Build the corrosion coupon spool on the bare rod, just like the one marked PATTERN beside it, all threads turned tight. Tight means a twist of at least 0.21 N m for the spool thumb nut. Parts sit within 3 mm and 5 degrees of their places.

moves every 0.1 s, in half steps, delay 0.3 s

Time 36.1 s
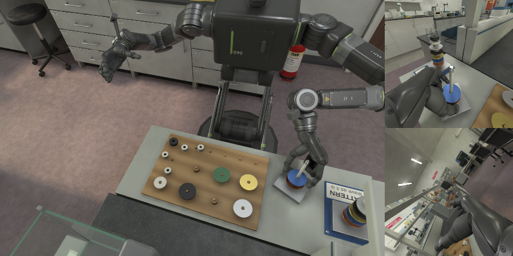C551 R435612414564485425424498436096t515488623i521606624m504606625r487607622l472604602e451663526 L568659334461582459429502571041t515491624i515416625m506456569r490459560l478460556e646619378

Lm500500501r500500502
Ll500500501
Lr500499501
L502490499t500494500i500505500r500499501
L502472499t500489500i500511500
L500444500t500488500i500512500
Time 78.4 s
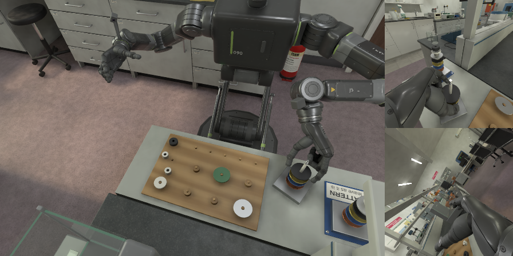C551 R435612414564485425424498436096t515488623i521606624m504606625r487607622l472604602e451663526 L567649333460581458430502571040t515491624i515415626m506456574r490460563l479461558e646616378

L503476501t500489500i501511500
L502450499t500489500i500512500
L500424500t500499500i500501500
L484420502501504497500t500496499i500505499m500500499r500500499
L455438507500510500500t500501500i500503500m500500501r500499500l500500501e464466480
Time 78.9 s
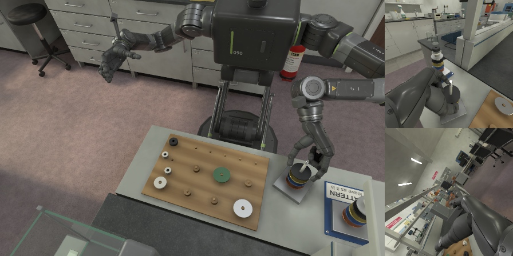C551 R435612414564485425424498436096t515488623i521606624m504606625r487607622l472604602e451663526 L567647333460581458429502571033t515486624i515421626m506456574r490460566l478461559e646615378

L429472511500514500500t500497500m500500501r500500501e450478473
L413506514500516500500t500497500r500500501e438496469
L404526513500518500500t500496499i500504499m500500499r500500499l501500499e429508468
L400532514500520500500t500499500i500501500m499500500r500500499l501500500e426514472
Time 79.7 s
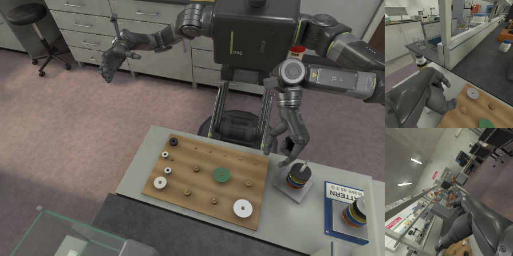C551 R435612414564485425424498436096t515488623i521606624m504606625r487607622l472604602e451663526 L543636337454582465442502581019t515478624i515430625m506456574r490460566l479461559e628609369

L402530514499520503500i500496501l500500501e430516492
L403532516500520500500e427518495
L403530516500520500500e426518499
L403532516500520500500e425518502
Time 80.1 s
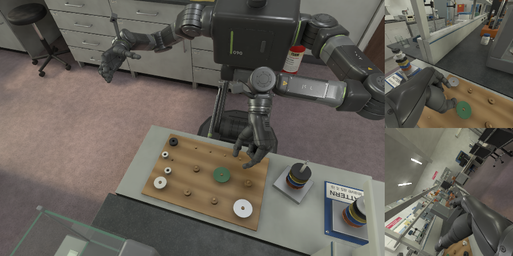C551 R435612414564485425424498436096t515488623i521606624m504606625r487607622l472604602e451663526 L522643340450582472454502589018t515477625i515431625m506457574r490460566l479460559e612612366

L402530514499520503500e427516506
L404532513501520502500e426518510
L410528513500518500500e430516513
L419524513498516501500e435514515
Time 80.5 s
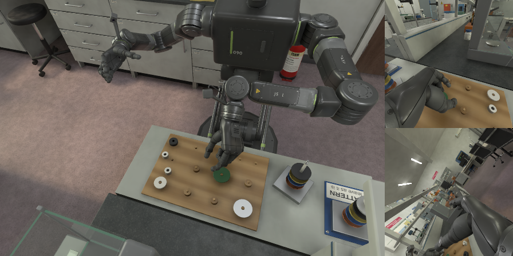C551 R435612414564485425424498436096t515488623i521606624m504606625r487607622l472604602e451663526 L501650344446582480467502594019t515477625i515430626m506457574r490460566l479461559e597616366

L435518511499512503500e450512514
L460510508501508502500
L482506503500506500500
hold
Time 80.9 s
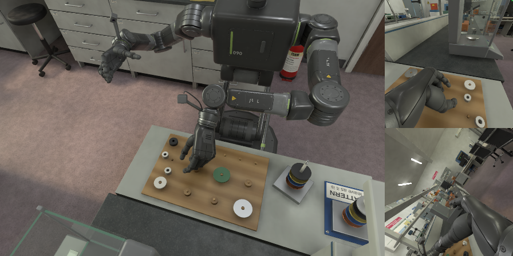C551 R435612414564485425424498436096t515488623i521606624m504606625r487607622l472604602e451663526 L482657346444582487480502598019t515477625i515430626m506457574r490460566l479461559e582619368

hold
hold
hold
hold
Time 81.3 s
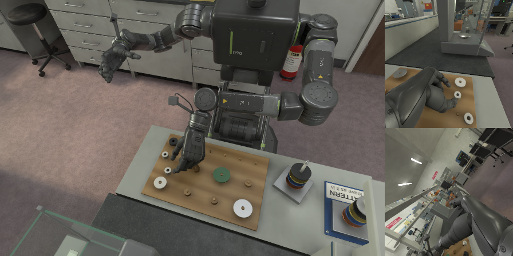C551 R435612414564485425424498436096t515488623i521606624m504606625r487607622l472604602e451662526 L476659347444582489484502599019t515477625i515430626m506457574r490460566l479461559e578620369

hold
L503496501
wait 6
L491504499
L481512497
L475522497
L477528496501498502500t500495500i500503500
L485530500t500493500i500506500
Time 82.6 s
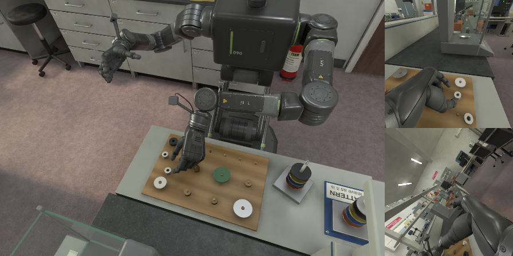C551 R435612414564485425424498436096t515488623i521606624m504606625r487607622l472604602e451662526 L475659347443582489484502599019t515477625i515430626m506457574r490460566l479461559e577620370

L496526500t500493500
L500514500t500494500i500506500
Lt500498499i500503499
Lt500494498i501507498m500500499r500500499l500500499
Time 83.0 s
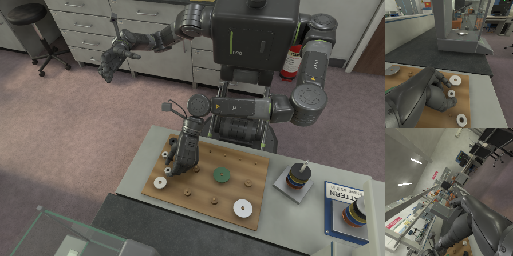C551 R435612414564485425424498436096t515488623i521606624m504606625r487607622l472604602e451662526 L470664347443582489483501599014t515473625i515432626m506457574r490460566l479461559e573624372

Lt500489497i501511497m500500497r500500497l500500497
Lt501488496i501511497l501500497
Lm500500497r500500497
Lt501488497i502511497m500500497r500500497l501499498
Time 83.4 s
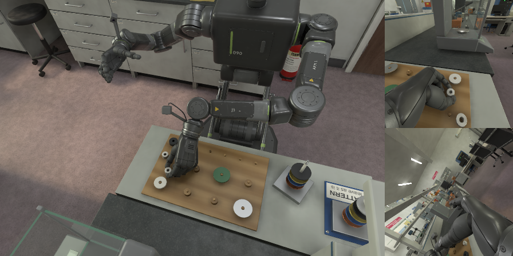C551 R435612414564485425424498436096t515488623i521606624m504606625r487607622l472604602e451662526 L470667346443581489483502599008t515469625i516436625m506456574r490460566l478461559e572625372

Lt501489497m500500497l501500498
Lm500500497r500500497l500500498
L503488501
L503472501m500500497r500499497l500500498e499480498
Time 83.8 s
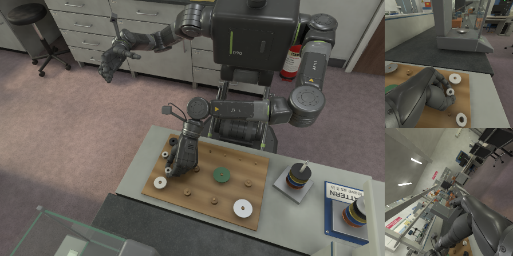C551 R435612414564485425424498436096t515488623i521606624m504606625r487607622l472604602e451662526 L470667346443581489483502599006t515468624i515437625m506456570r490460562l479460556e572625372

L521454498500498500500e513470490
L552444494500492500500m500500497r500499498l500499498e536468483
L581444491500486500500e556472479
L595448490500482500500e567474479
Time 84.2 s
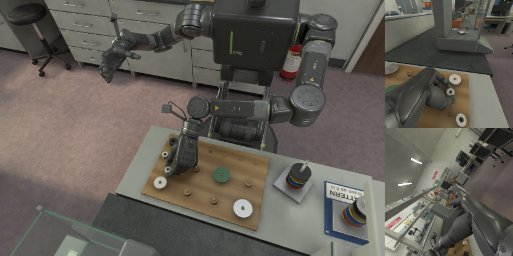C551 R435612414564485425424498436096t515488623i521606624m504606625r487607622l472604602e451662526 L470664346443581489483502599006t515468624i516437625m507456567r490460559l479460554e572624372

L603454489500482500500t502489497m500499498r499499499l500499499e574478481
L605460488500482500500e576480485
L607458487500480500500e578480490
L608458489500480500500r500498499e576480495
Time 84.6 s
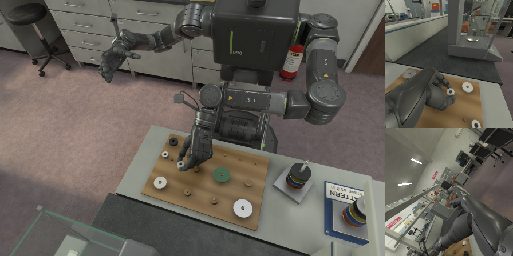C551 R435612414564485425424498435096t515488623i521606624m504606625r487607622l472604602e451662526 L484653345444581484475502597006t515468624i516437625m507456564r490459557l478459552e583617368

L607458487500480500500e575478498
L607460487502480499500e576480502
L605460488502480499500e578482505
L605456488499480498500e573480509
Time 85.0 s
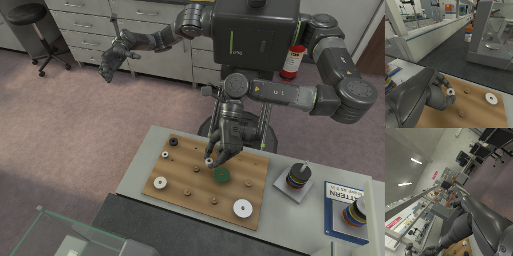C551 R435612414564485425424497435096t515488623i521606624m504606625r487607622l472604602e451662526 L506645342446581476462502593007t516468624i516437625m507455562r490458556l478458551e600613365

L605460488499480498500e576482512
L607458487500480500500e578482518
L607460487500482500500e576486523
L607462487500482500500e576486528
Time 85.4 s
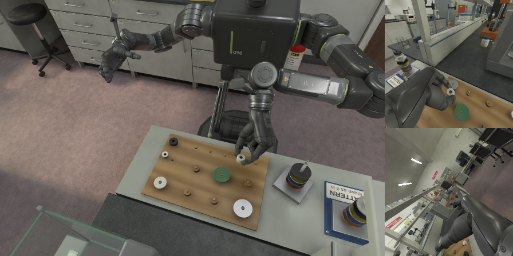C551 R435612414564485425424498436096t515488623i521606624m504606625r487607622l472604602e451663526 L527637339450581469450502586007t516468624i516437625m507455562r490457556l478458551e616609366

L603474489502482499500e573490531
L597492489502482499500e571502532
L580506489500484500500e557506529
L557514492500488500500
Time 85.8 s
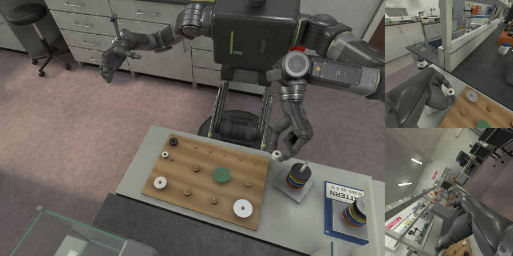C551 R435612414564485425424498436096t515488623i521606624m504606625r487607622l472604602e451663526 L549629336455581463439502579007t516468624i516437625m507455562r490457556l478458551e632606371

L533510495
hold
L503500501499498498500
hold
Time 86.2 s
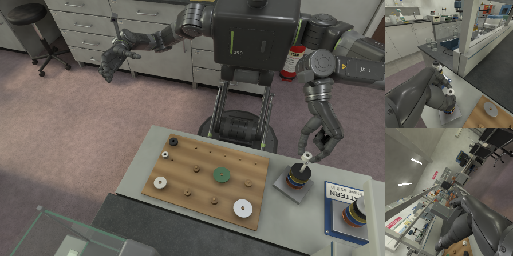C551 R436612414564485425424497436096t515488623i521606624m504606625r487607622l472604602e451663526 L566629334459581458430501572007t516468624i516437625m507455562r490457556l478458551e644607377

hold
hold
L502498499
L500500500
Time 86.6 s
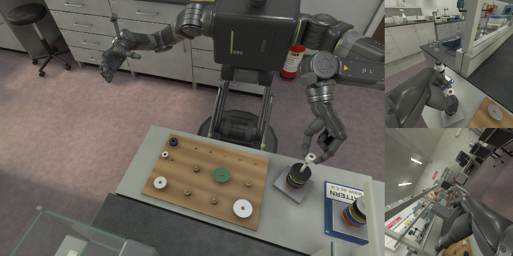C551 R435612414564485425424498436096t515488623i521606624m504606625r487607622l472604602e451663526 L568630334460581458429502571007t516468624i516437625m507455562r490457556l478458551e645607377

L497502499501502502500
hold
L500502500
L503502501
L503506501
L502508499
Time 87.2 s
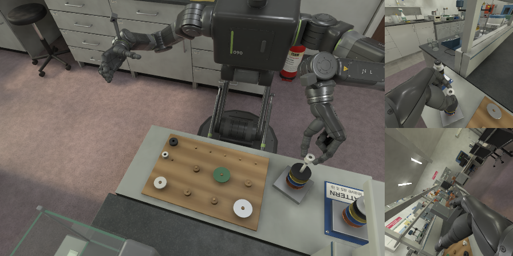C551 R435612414564485425424498436096t515488623i521606624m504606625r487607622l472604602e451663526 L567630333459581458430502571007t516468624i516437625m507455562r490457556l478458551e645608377

L500510500
L500508500
hold
hold
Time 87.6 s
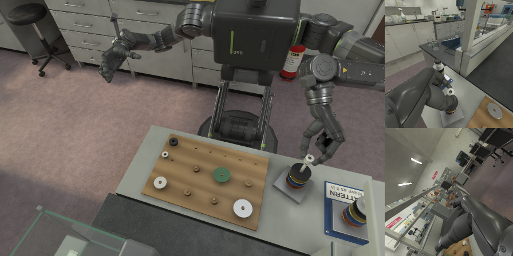C551 R435612414564485425424498436096t515488623i521606624m504606625r487607622l472604602e451663526 L567632333459581458430501571007t516468624i516437625m507455562r490457556l478458551e645608378

hold
L503510501
L503522501
L503540501
L502550499
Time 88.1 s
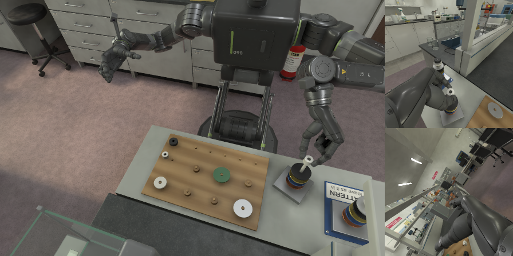C551 R435612414564485425424498436096t515488623i521606624m504606625r487607622l472604602e451663526 L567633333459581458430502571007t516468624i516437625m507455562r490457556l478458551e645609377

L502546499
L500532500t502492498i501509497
L501518502t500497499i500503499
L501508502t500501500i500499500
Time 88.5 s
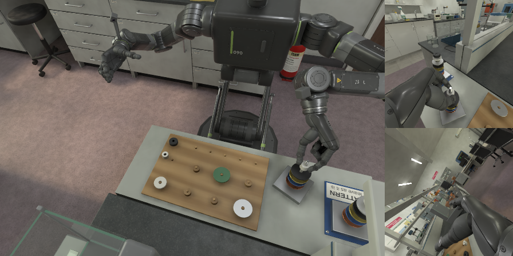C551 R435612414564485425424498436096t515488623i521606624m504606625r487607622l472604602e451663526 L567641333459581458430501571007t516468624i516437625m507455562r490457556l478458551e646613378

L502502499i500499500
Lt500502500i500498500
Lt500502500i500498500
Lt500505500i500496500m500501502r500501501l500501501
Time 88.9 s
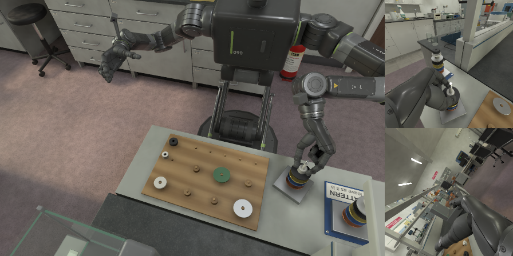C551 R435612414564485425424498436096t515488623i521606624m504606625r487607622l472604602e451663526 L567645334459581458430501571009t516470624i515436625m507455562r490457556l478458551e646615378

Li500497500m500501506r500501502
Lm500502507r500501505l501502505
L501490502t500504500i500496500m500501507r500503505l501501504e497488499
L501474502t500509500i500491500m500500506r500502506
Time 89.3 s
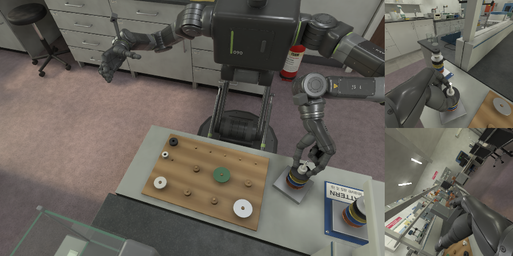C551 R435612414564485425424498436096t515488623i521606624m504606625r487607622l472604602e451663526 L567645333459581458430501571014t516473624i515432625m507456563r490457556l478459551e646615378

L500450500t500514500i500486500m500499504r500501505l500500502
L502424499t500514500i500487500
L484418492500502500500r500500502l500500502
L455434479499506498500m500500501e454464476
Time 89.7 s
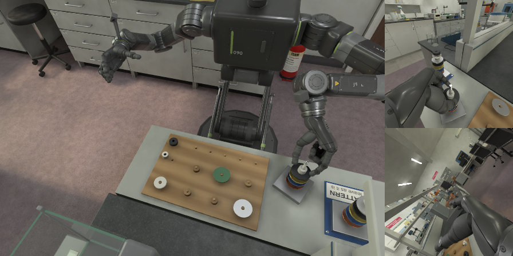C551 R435612414564485425424498436096t515488623i521606624m504606625r487607622l472604602e451663526 L567642334459581458430501571024t515480624i515425626m507457572r490460563l478460556e646613378

L428470466499510498500l500500502e438478469
L418512462502512499500e436500470
L420546463500512500500l501500501e442520474
L429572468500514500500e451534479
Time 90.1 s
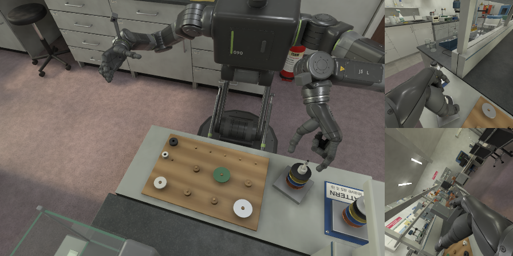C551 R436612414564485425424497436096t515488623i521606624m504606625r487607622l472604602e451663526 L561628331459582459432502573041t515492624i515415625m507456574r490460566l478460558e641607375

L437582472500514500500e457540485
L441586472500512500500e458542487
L446580474500512500500e459538490
L452574476500510500500e465536493
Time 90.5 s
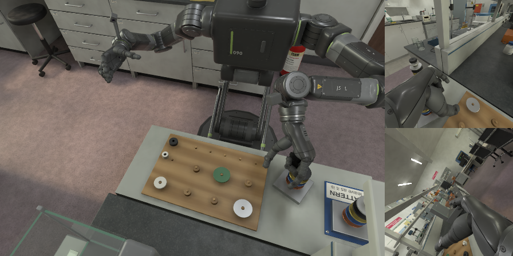C551 R435612414564485425424498436096t515488623i521606624m504606625r487607622l472604602e451663526 L545638324456582464439502579042t515492624i515415625m507457574r490460566l479460559e629609370

L463556483498508501500
L477540490498506501500
L490518496
L497506499
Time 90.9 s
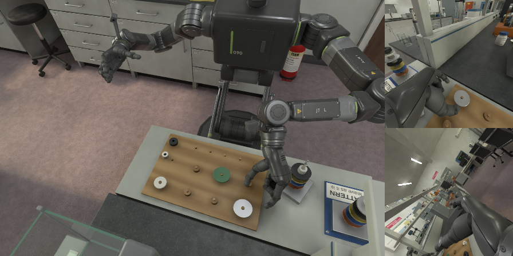C551 R435612414564485425424498436096t515488623i521606624m504606625r487607622l472604602e451662526 L533654318454583468445502584042t515492624i515415625m507457574r490460566l479460559e620617367

hold
hold
hold
hold
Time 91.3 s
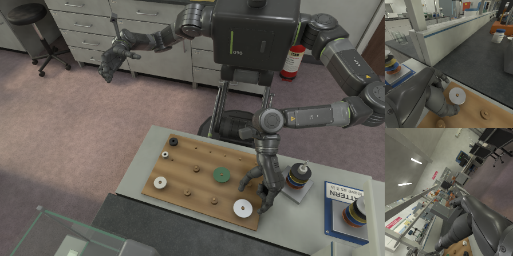C551 R435612414564485425424498436096t515488623i521606624m504606625r487607622l472604602e451663526 L531658317453582468447502585042t515492624i515415625m507457574r490460566l479460559e618620367

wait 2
L493504494
L485512489
L480522487503500501500
L482528488t500497500i500503500
L488528492t500492500i500508500
L497526497t500499500i500501500
